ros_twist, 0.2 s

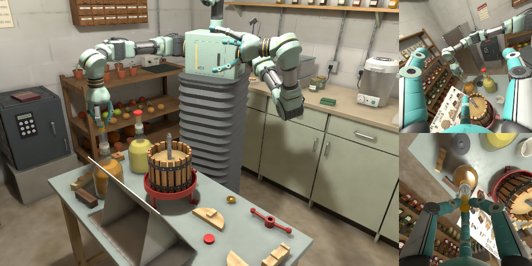R 643 -227 340, 0 0 -100, -6 100 0, 16, tips 0 -16 146, 13 7 146, -14 8 146. L 446 178 637, 4 -100 -7, -99 -5 10, 142, tips 0 82 147, 71 -41 147, -71 -41 147. Base. Camera 1430 562 806, -82 -37 -43, -42 91 2

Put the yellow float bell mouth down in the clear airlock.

right_twist: {linear: {x: -0.003, y: -0.003, z: -0.002}, angular: {x: 0.00, y: 0.00, z: 0.00}}
right_gripper: {position: 0.001}
right_thumb: {thumb_x: 0.000, thumb_y: 0.000, thumb_z: 0.000}
right_index: {index_x: 0.000, index_y: 0.000, index_z: 0.000}
right_middle: {middle_x: 0.000, middle_y: 0.000, middle_z: 0.000}
left_twist: {linear: {x: 0.000, y: 0.000, z: 0.000}, angular: {x: 0.00, y: 0.00, z: 0.00}}
left_gripper: {position: 0.142}
left_thumb: {thumb_x: 0.000, thumb_y: 0.000, thumb_z: 0.000}
left_index: {index_x: 0.000, index_y: 0.000, index_z: 0.000}
left_middle: {middle_x: 0.000, middle_y: 0.000, middle_z: 0.000}
cmd_vel: {linear: {x: 0.000, y: 0.000}, angular: {z: 0.00}}
